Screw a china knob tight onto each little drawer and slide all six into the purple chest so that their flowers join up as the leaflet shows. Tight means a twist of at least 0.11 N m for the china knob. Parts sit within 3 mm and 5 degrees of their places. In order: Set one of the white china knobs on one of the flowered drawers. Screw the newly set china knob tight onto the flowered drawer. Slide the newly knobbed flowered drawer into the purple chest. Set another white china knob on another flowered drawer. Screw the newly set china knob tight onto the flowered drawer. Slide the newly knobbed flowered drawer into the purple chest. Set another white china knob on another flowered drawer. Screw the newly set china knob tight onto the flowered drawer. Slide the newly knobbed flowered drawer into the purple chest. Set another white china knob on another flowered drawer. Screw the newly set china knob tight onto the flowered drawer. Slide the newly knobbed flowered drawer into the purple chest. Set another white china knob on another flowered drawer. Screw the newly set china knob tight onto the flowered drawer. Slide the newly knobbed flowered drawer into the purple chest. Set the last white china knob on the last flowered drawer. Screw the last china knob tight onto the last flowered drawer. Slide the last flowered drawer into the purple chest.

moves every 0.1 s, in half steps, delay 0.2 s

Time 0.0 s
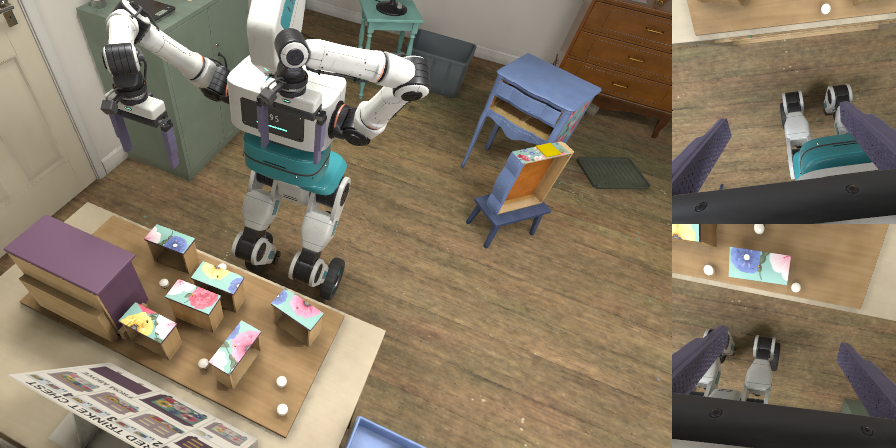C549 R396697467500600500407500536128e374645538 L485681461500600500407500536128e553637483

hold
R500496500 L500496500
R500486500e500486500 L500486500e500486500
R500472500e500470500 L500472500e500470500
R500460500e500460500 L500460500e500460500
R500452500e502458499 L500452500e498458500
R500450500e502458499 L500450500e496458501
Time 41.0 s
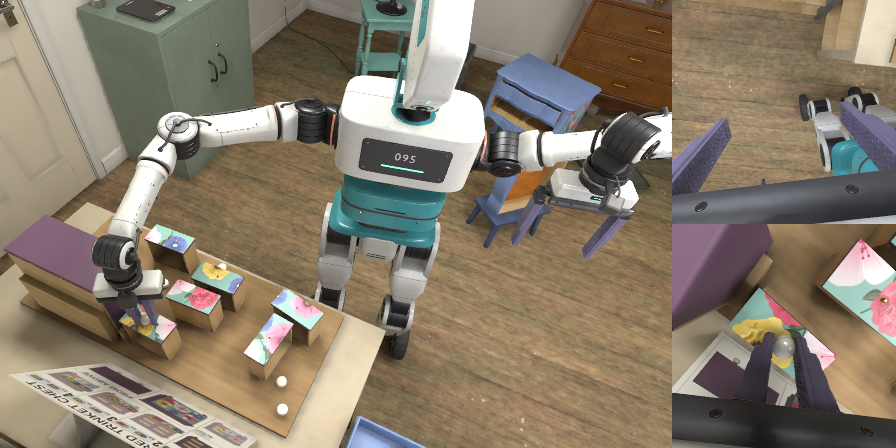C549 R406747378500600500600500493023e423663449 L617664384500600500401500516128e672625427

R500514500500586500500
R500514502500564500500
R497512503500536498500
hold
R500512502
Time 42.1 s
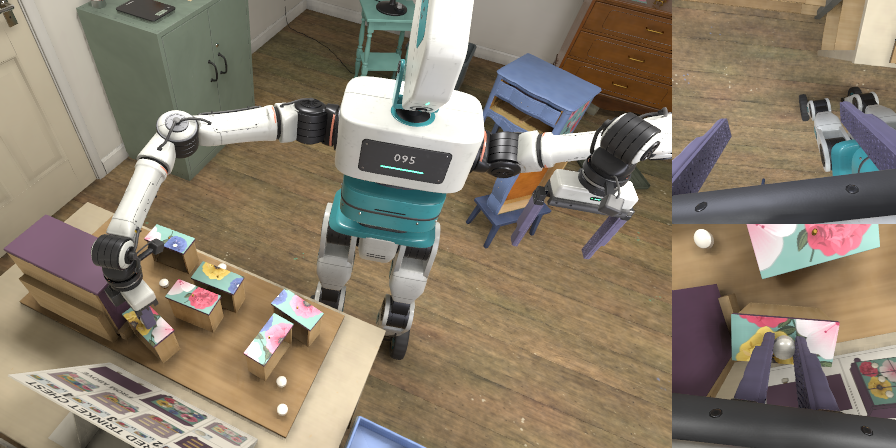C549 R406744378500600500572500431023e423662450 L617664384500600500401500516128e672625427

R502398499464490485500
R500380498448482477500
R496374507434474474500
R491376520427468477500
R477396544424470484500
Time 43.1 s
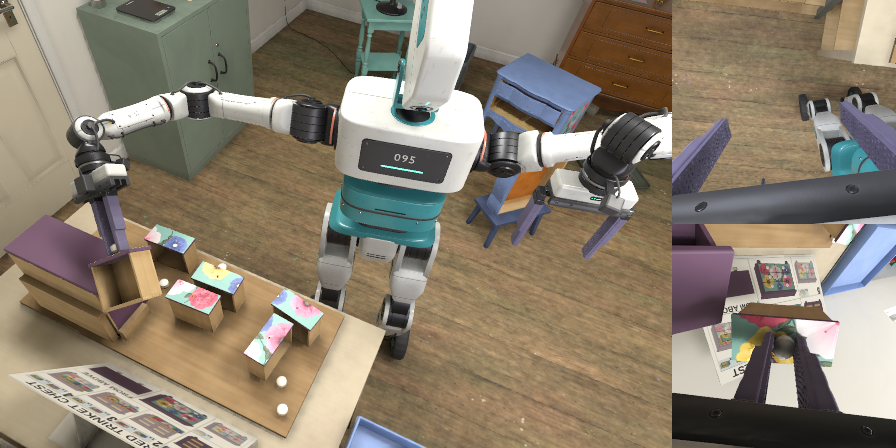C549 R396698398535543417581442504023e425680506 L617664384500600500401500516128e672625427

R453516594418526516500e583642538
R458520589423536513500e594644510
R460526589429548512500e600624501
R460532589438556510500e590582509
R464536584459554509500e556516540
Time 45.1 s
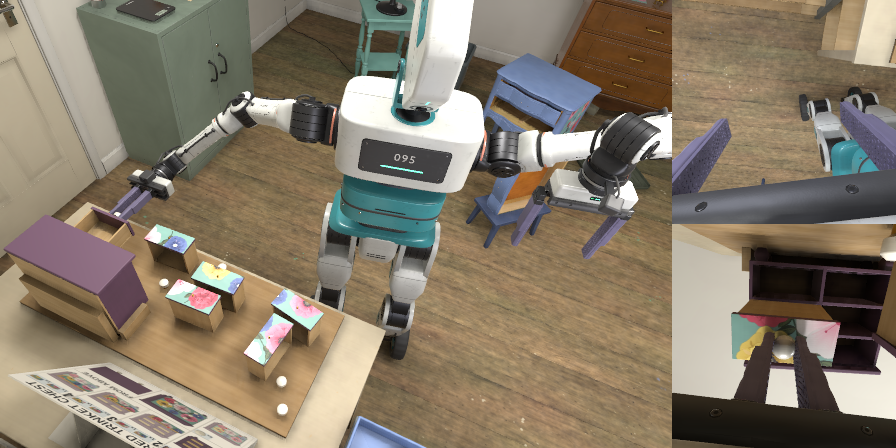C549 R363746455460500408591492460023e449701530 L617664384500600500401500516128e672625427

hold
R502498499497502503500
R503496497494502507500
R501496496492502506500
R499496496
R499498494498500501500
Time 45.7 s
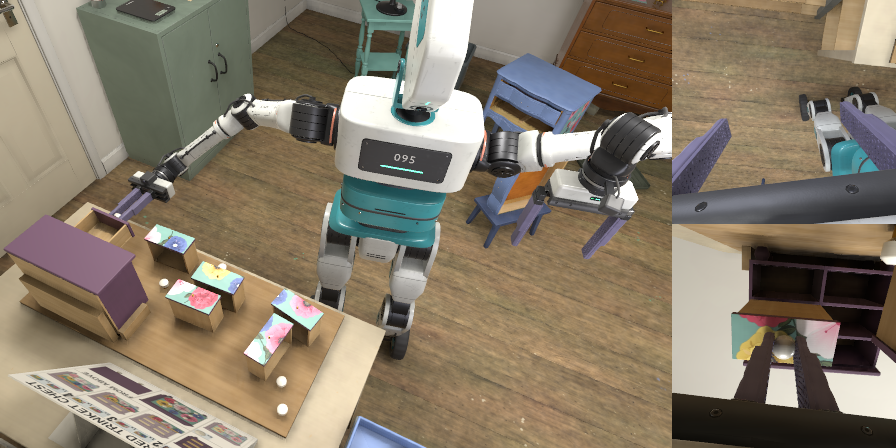C549 R363746454459496409591494459023e450703529 L617664384500600500401500516128e672625427

R498498491498500501500
R496498489
R495498488
R495500488
R495500488
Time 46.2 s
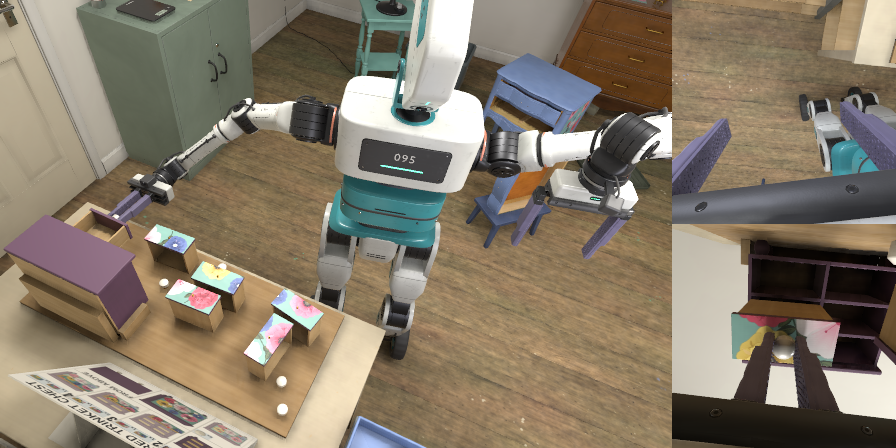C549 R363746452459495409591494459023e449705528 L617664384500600500401500516128e672625427

R495500486
R495498485
R496498491
hold
R500500500
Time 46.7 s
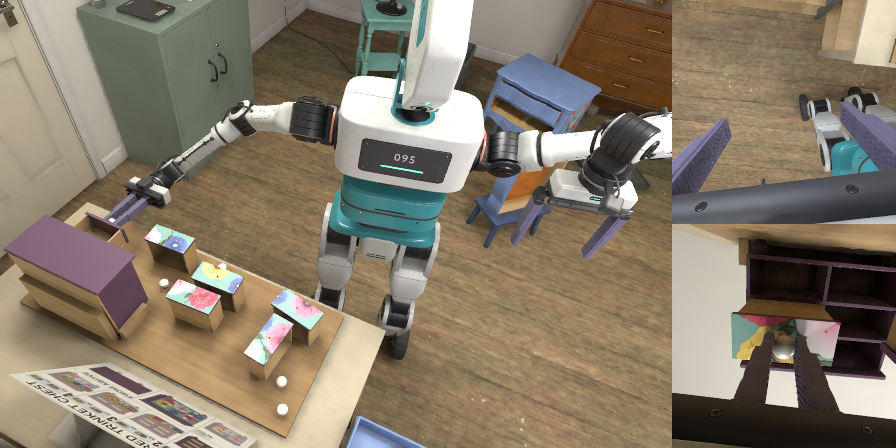C549 R361746449459495409591494459023e448705526 L617664384500600500401500516128e672625427

hold
hold
R495498486502500500500
R488498471504498499500
R481500457505498497500
R477502449505498497500e482506473
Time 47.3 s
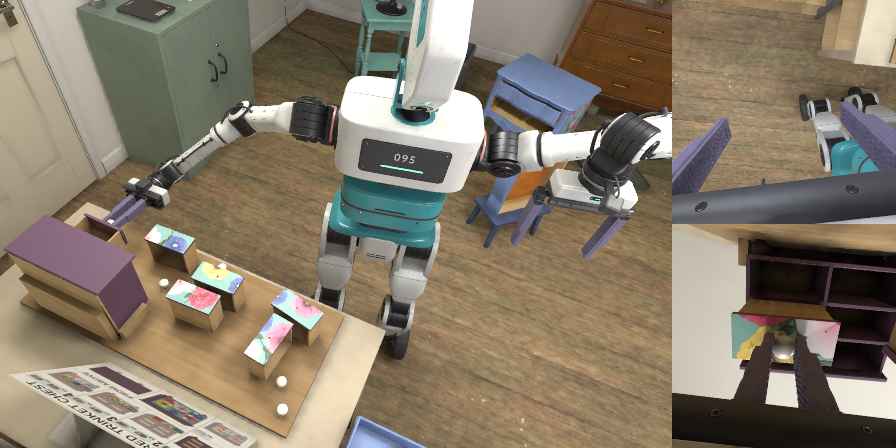C549 R360746447459496409591495459023e446705525 L617664384500600500401500516128e672625427

R477502447e485514470
R479500450504500499500e488516471
R481502457e492518471
R485500466e494516474
R489500475e496514481
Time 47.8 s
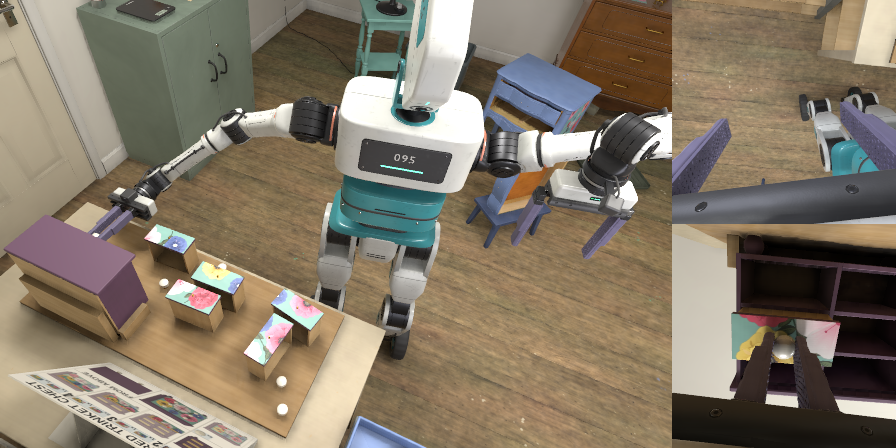C549 R354746433460499409591494460023e442709516 L617664384500600500401500516128e672625427

R494500482e497510485
R496500489e500508490
R497500493500500500519e501506494
Re500504498
hold
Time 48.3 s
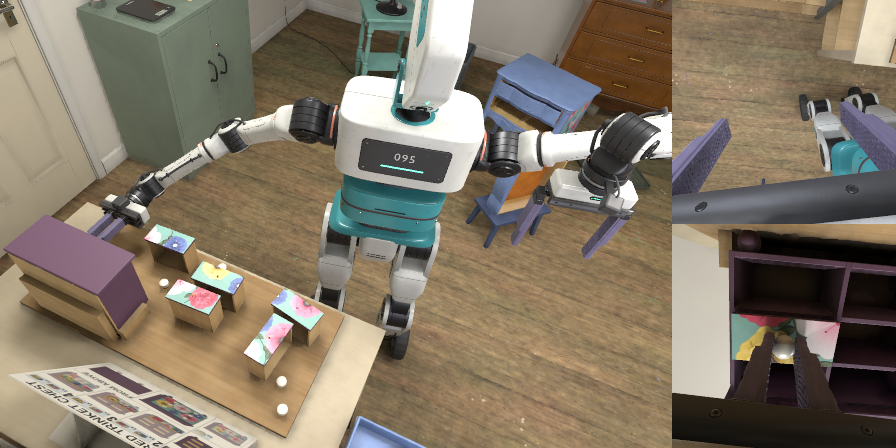C549 R352746428460500408591494460023e442712512 L617664384500600500401500516128e672625427

hold
hold
hold
hold
R507500516
R513496532503500503500
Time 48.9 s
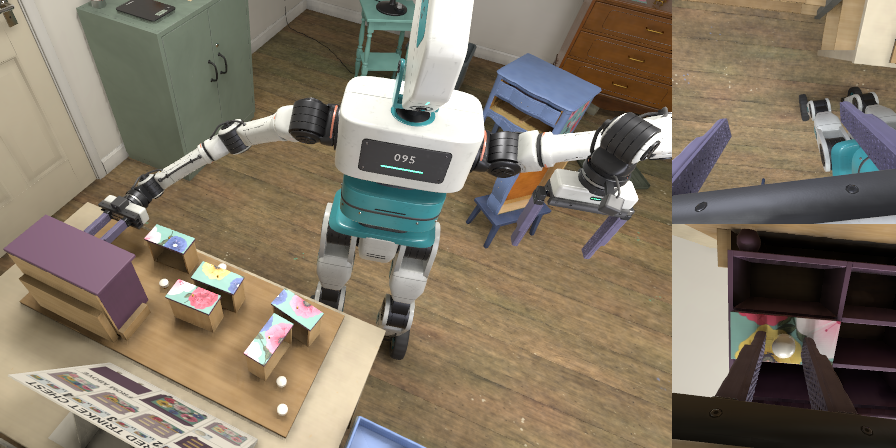C549 R352746427460500408591494460042e442712512 L617664384500600500401500516128e672625427

R521488540524486512500
R526482539548468524500
R525480526563454529500
R523484516569448529500e442372494
R529498515572448525500e455382483
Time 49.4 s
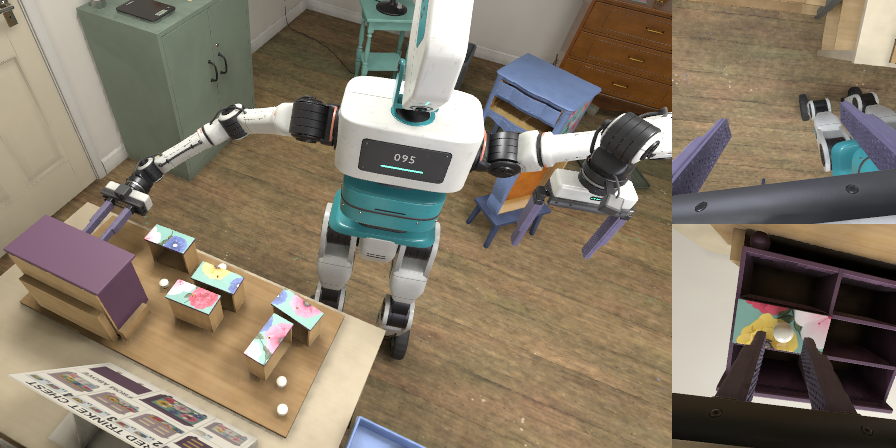C549 R357742437477525406596519481042e437694522 L617664384500600500401500516128e672625427

R538512523573450523500
R546524531574450526500
R554538540578448529500
R559548547578446529500
R562554552577442531500
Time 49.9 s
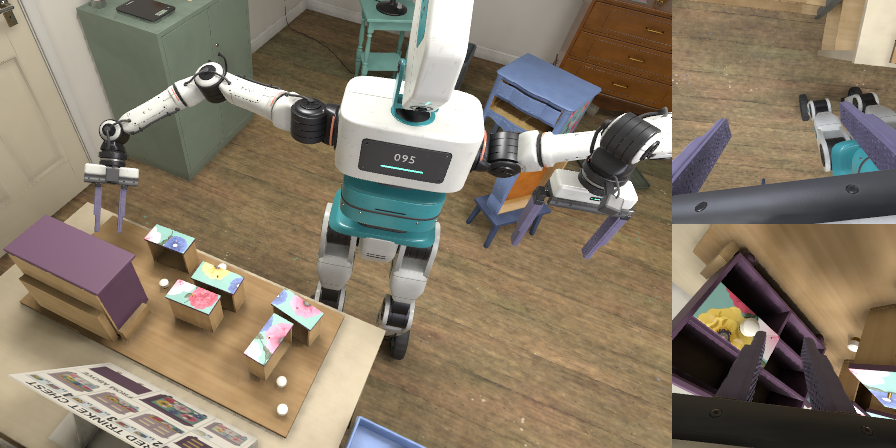C549 R367745443502576435585533541042e429665517 L617664384500600500401500516128e672625427

R558554551567444528500e491462475
R548546542551450518500
R535538533535460508500
R527536523522474501500
R519530515513488499500
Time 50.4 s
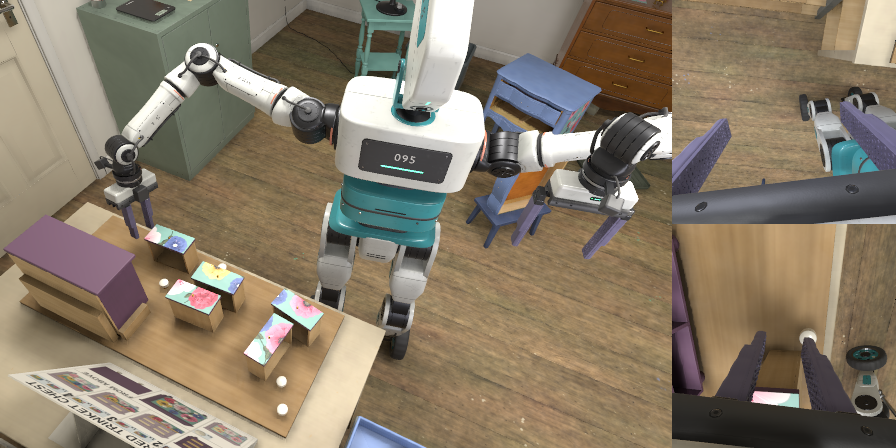C549 R383760456499600494542506591042e426655510 L617664384500600500401500516128e672625427

R512526509507496497500
R505516503502498499500
R502506500
R500502500
hold
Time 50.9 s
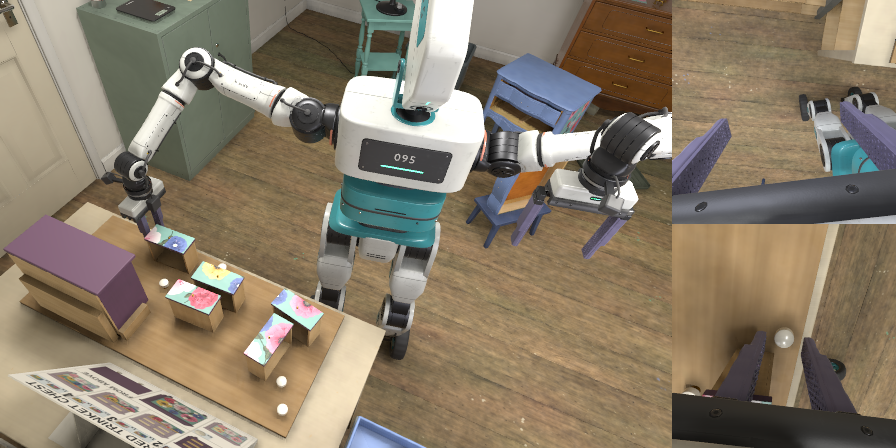C549 R386766458500600500536500593042e425656507 L617664384500600500401500516128e672625427

hold
R500516500
R500532500
R500532500
R500526500
R500516500
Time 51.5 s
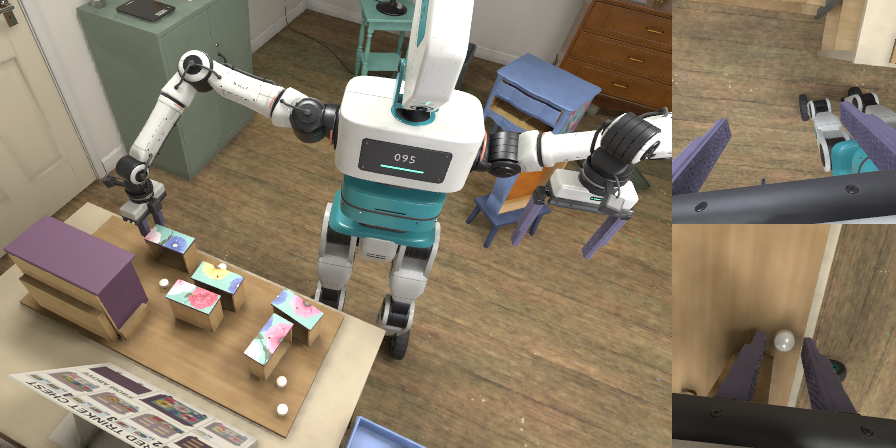C549 R386771458500600500536500593042e424658505 L617664384500600500401500516128e672625427

R500508500
R500504500
hold
hold
R502500500500500500460
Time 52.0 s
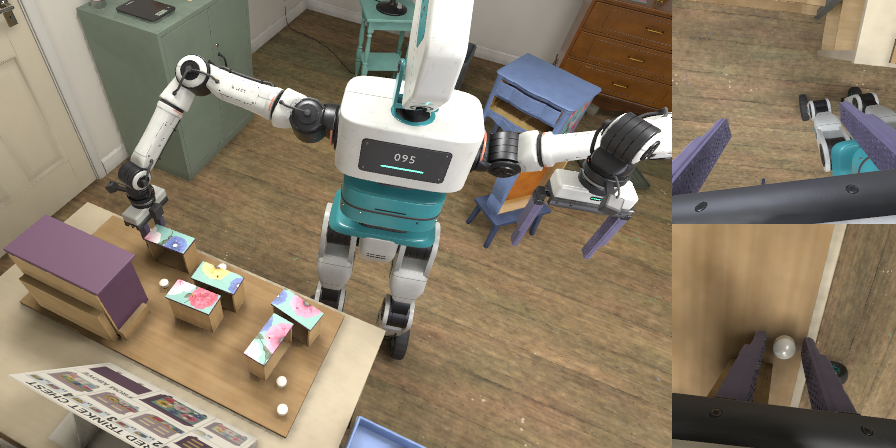C549 R386773458500600500536500593042e423659504 L617664384500600500401500516128e672625427

R500500500500500500460
R500500500500500500460
R500500500500500500466
hold
hold
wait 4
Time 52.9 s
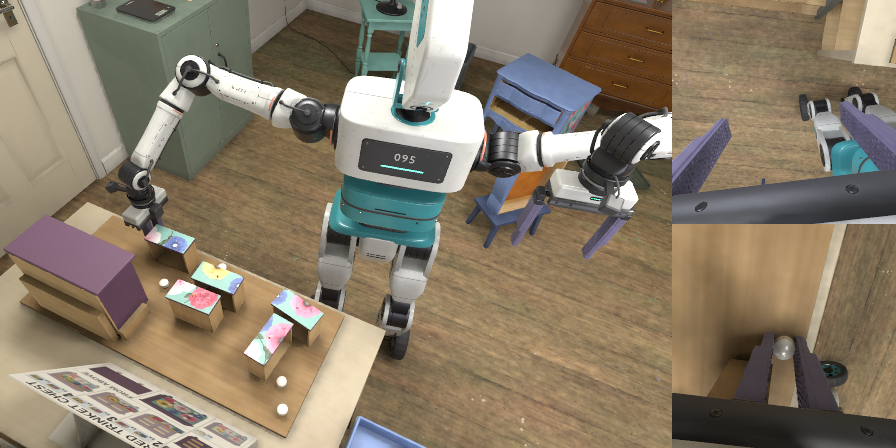C549 R386773458500600500536500593023e423659504 L617664384500600500401500516128e672625427

R500486500
R500466500
R500438500
R500414500
R502392499e523476540
R506380491500496500500
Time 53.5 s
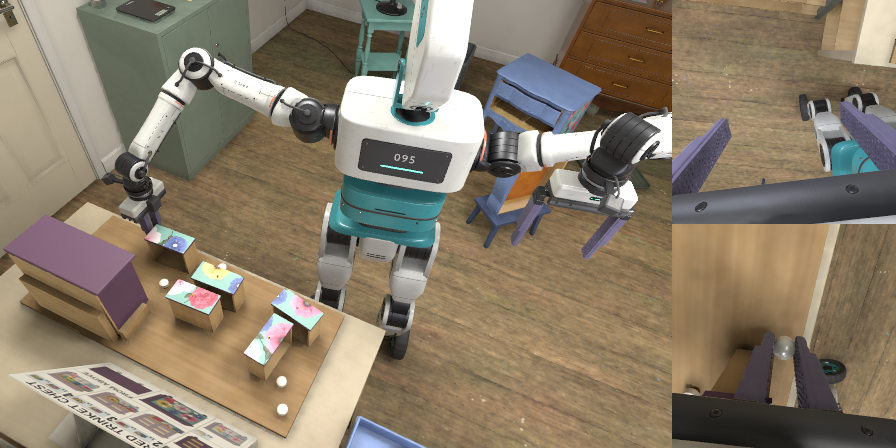C549 R386760458500600500536500593023e426654509 L617664384500600500401500516128e672625427

R521386470500478498500
R540406446500456498500
R555440423502428499500
R565472408502406499500
R569498401500396498500e469536449
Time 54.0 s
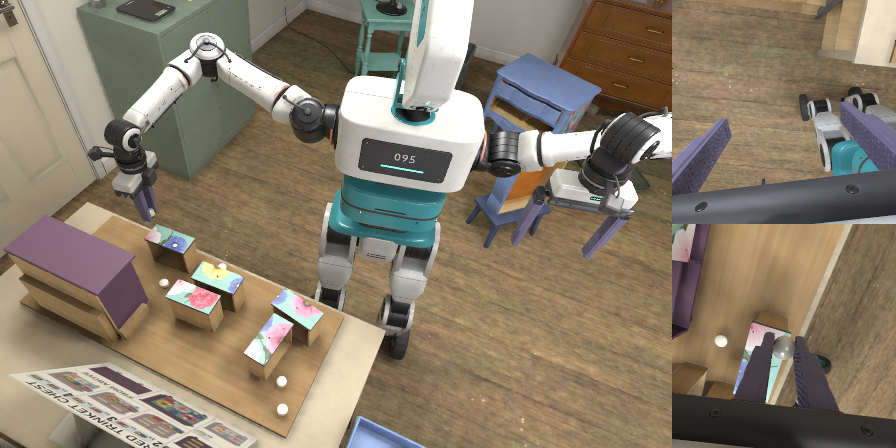C549 R396733445499600501494499600023e428651512 L617664384500600500401500516128e672625427

R569512401498394500500e469542441
R568518403498396500500e470544433
R568522405500398500500
R566524405500408500500
R562524410500422500500
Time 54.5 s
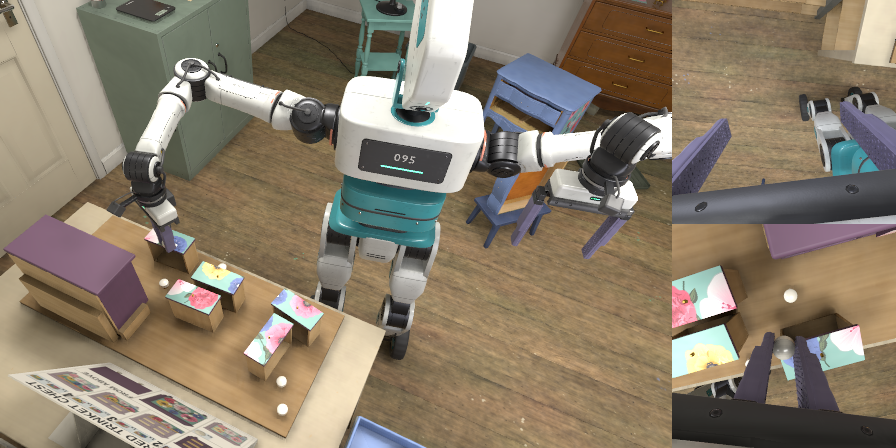C549 R413736420500600500418500557023e420662495 L617664384500600500401500516128e672625427

R552520426498450500500
R542516442498476500500
R531512456
R522508466500498500500
R516506475
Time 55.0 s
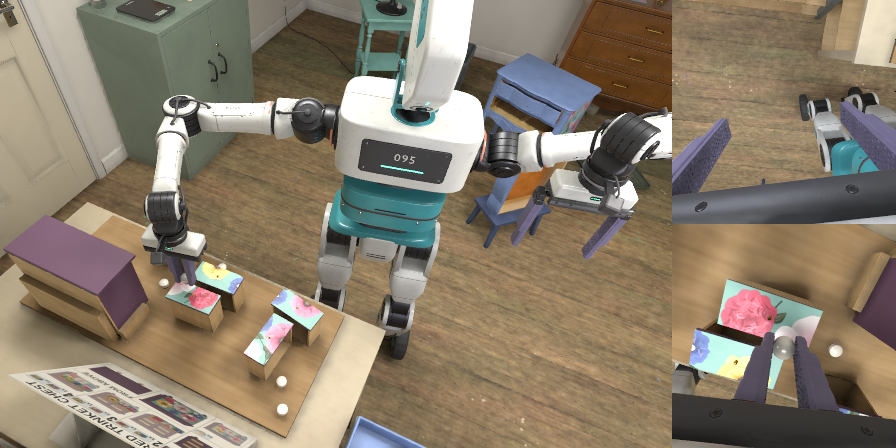C549 R427741401500600500402500518023e418673476 L617664384500600500401500516128e672625427

R512504482
hold
R502500499
hold
hold
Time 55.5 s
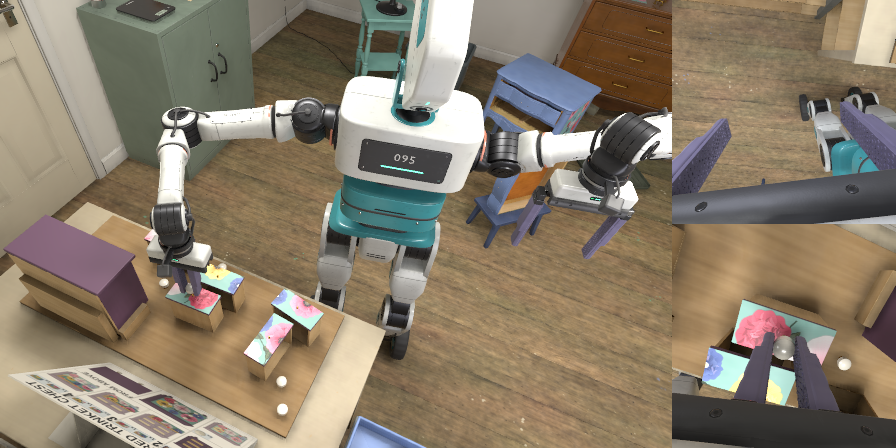C549 R429742398500600500402500518023e418676472 L617664384500600500401500516128e672625427

R500506500
R499512498
R499512498
R500508500
R500508500
R500508500
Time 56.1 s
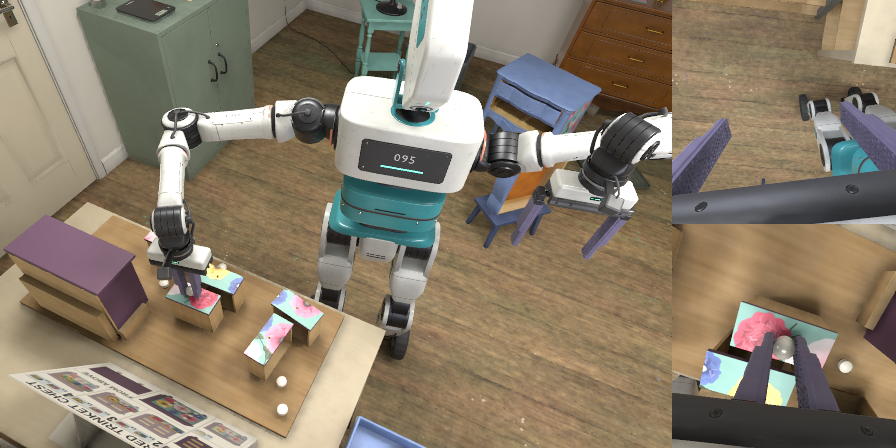C549 R429744397500600500402500518023e418676472 L617664384500600500401500516128e672625427

R500510500
R500510502
hold
hold
R500504500
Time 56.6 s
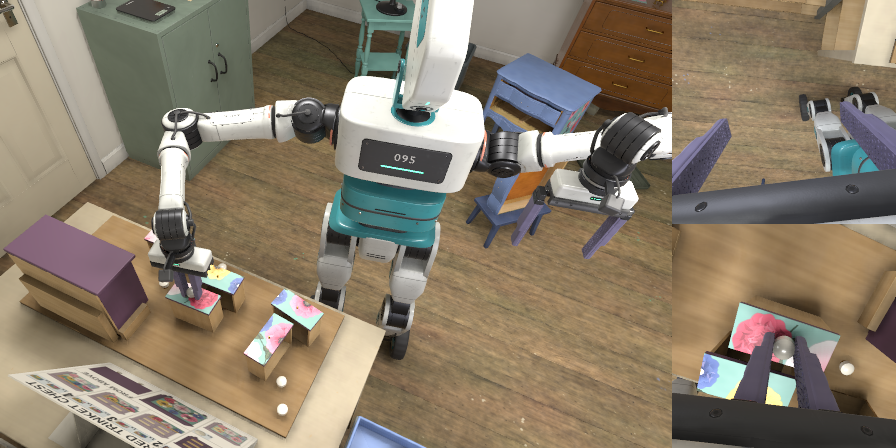C549 R429746397500600500402500518023e419677472 L617664384500600500401500516128e672625427

hold
R500504500500502500500
R500506500500516500500
R500506500500534500500
R500506500500564500500
R500506500500592500500
R500506502500604500500
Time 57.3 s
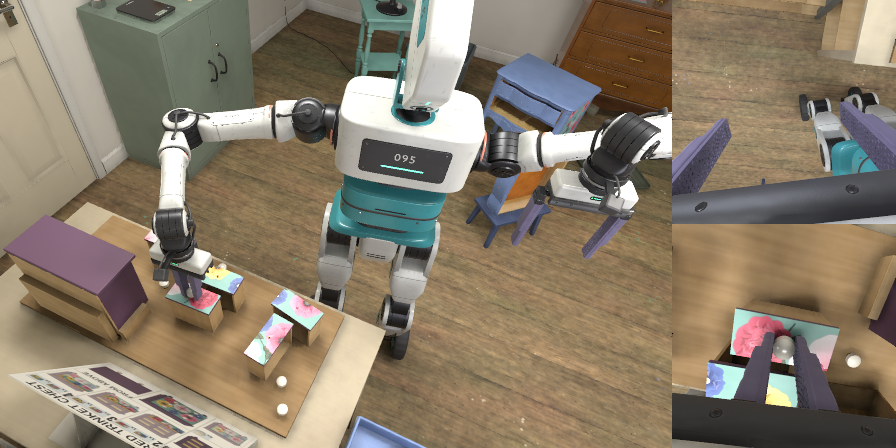C549 R429746397500600500411500545023e419677471 L617664384500600500401500516128e672625427

R500506500500606500500e499496504
R500506500500608500500
R500506500500608500500
R502506500500606500500
R502506500498606500500
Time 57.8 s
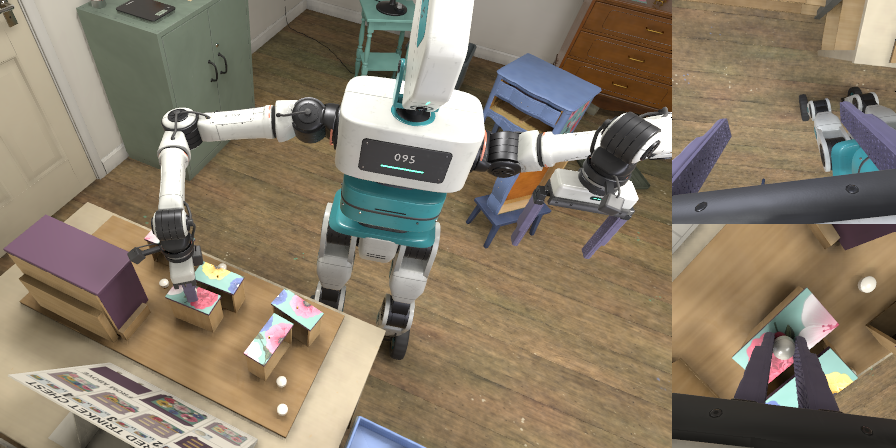C549 R429746397500600500490500599023e419676471 L617664384500600500401500516128e672625427

R502506500498606500500
R500506500500608500500
R500506498500608500500
R500506498500606500500
R500506500500606500500
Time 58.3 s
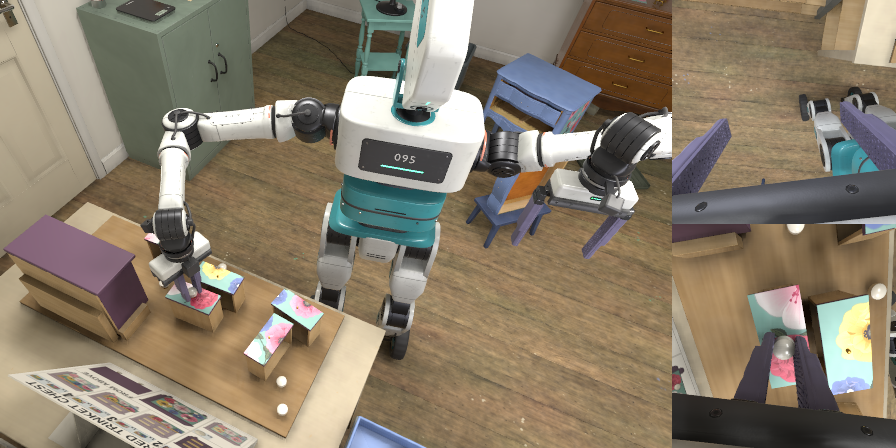C549 R429746398500600500585500553023e419677472 L617664384500600500401500516128e672625427

R500506500500608500500
R500506500500608500500
R500506498500606500500e500496502
R500506498500606502500
R500506498500608500500
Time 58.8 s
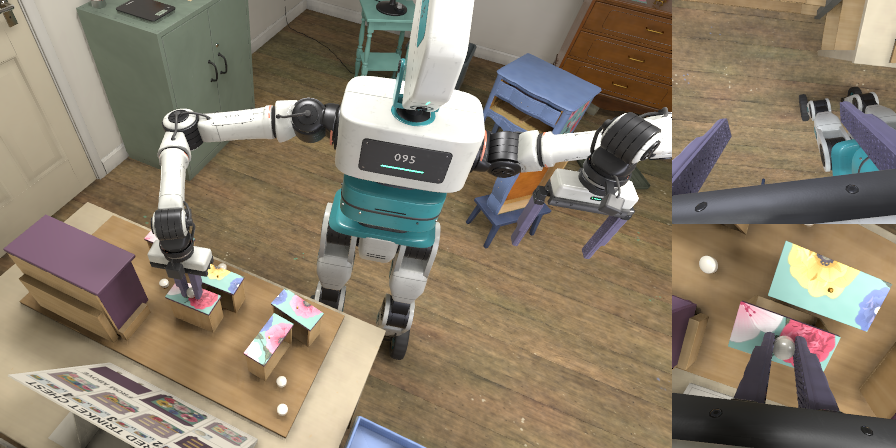C549 R429746398500600500590500456023e419677472 L617664384500600500401500516128e672625427

R500506500500608500500
R500506500500606500500
R500506500500606500500
R500506500500608500500
R498506500500608500500
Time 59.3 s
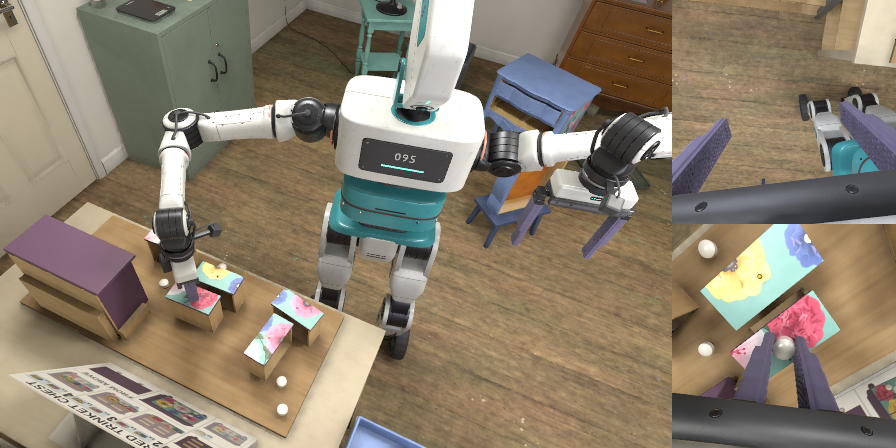C549 R429746397500600500520500402023e419677472 L617664384500600500401500516128e672625427

R498506500500606500500
R498506500500606500500
R500506500500604500500
R500506500500584500500e498492500
R500506500500560500510
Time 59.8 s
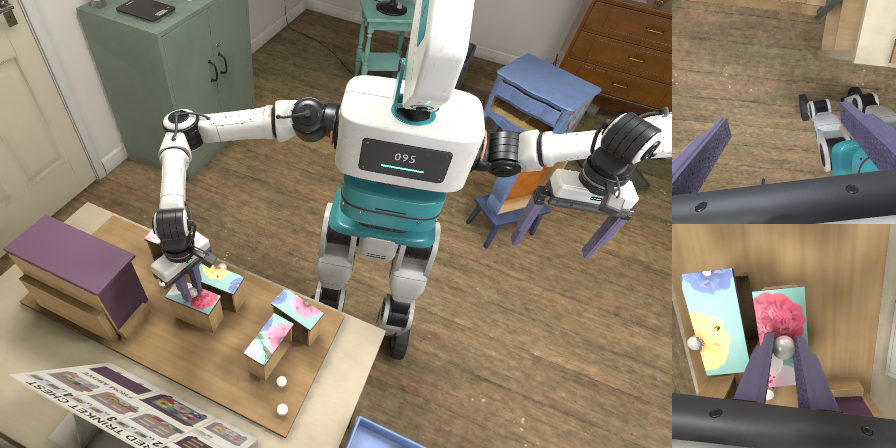C549 R429746397500600500423500437023e419678472 L617664384500600500401500516128e672625427

R500506502500534498509
hold
hold
R500500498500496502500
R500498498500474502500
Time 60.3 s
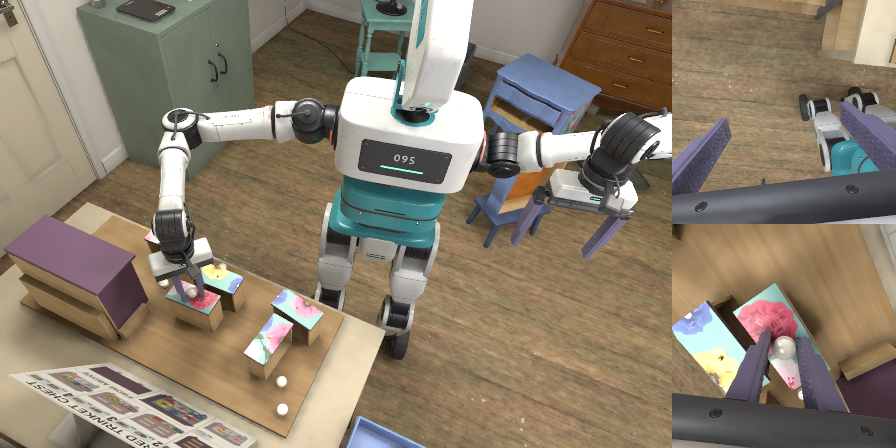C549 R429747397500600500411500454032e418677472 L617664384500600500401500516128e671625427

R500498500500446500500
R500498500500420498500
R500498500500402500500
R500498500500396500500
R500498500500394500500
